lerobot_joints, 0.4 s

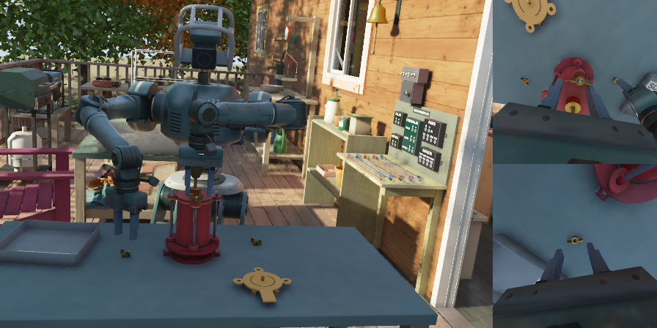R joints 94 9 -111 59 -76 75 -110, 569 -59 70, 0 0 -100, 39 92 0, 45. L joints 102 25 -97 74 -79 92 66, 546 130 203, 0 0 -100, 29 -96 0, 45. Torso joints 384. Base. Camera 1737 419 587, -96 -14 -24, -16 98 7
{"right_j1.pos": 93.9, "right_j2.pos": 9.3, "right_j3.pos": -111.1, "right_j4.pos": 59.3, "right_j5.pos": -75.7, "right_j6.pos": 74.6, "right_j7.pos": -109.6, "right_grip.pos": 41, "left_j1.pos": 102.3, "left_j2.pos": 25.0, "left_j3.pos": -96.8, "left_j4.pos": 74.1, "left_j5.pos": -78.6, "left_j6.pos": 91.5, "left_j7.pos": 65.7, "left_grip.pos": 41, "t1.pos": 383.7, "forward.pos": 0.0, "left.pos": 0.0, "turn_left.pos": 0.0}

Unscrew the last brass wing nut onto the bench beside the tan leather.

{"right_j1.pos": 94.0, "right_j2.pos": 9.3, "right_j3.pos": -111.1, "right_j4.pos": 59.4, "right_j5.pos": -75.7, "right_j6.pos": 74.6, "right_j7.pos": -109.6, "right_grip.pos": 41, "left_j1.pos": 101.9, "left_j2.pos": 22.8, "left_j3.pos": -96.7, "left_j4.pos": 69.3, "left_j5.pos": -78.9, "left_j6.pos": 91.7, "left_j7.pos": 63.1, "left_grip.pos": 41, "t1.pos": 383.7, "forward.pos": -0.1, "left.pos": 0.0, "turn_left.pos": 0.0}
